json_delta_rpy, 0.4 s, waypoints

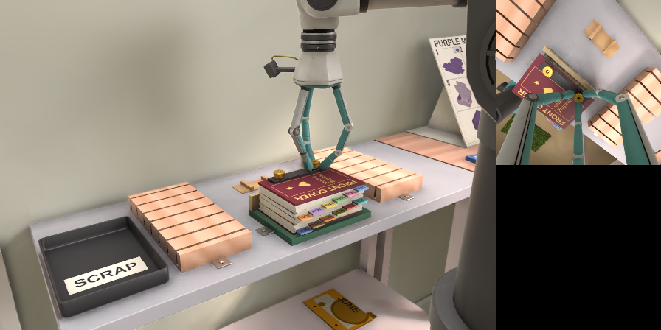R 492 -229 864, 0 0 -100, 23 -97 0, 19, tips 0 -16 199, 14 9 199, -13 7 199. Base. Camera -93 255 1144, 81 -47 -35, -51 -86 -2

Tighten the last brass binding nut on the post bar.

{"arm": {"position": {"x": 0.5, "y": -0.5, "z": 1.1}, "rotation": {"roll": 0.1, "pitch": 0.0, "yaw": 57.3}, "grip": 0.15, "thumb": {"thumb_x": 0.0, "thumb_y": -3.0, "thumb_z": 0.0}, "index": {"index_x": 2.0, "index_y": 1.0, "index_z": 0.0}, "middle": {"middle_x": -3.6, "middle_y": 2.5, "middle_z": 0.0}}, "base": {"forward": 0.0, "left": -0.1, "turn_left": 0.0}}
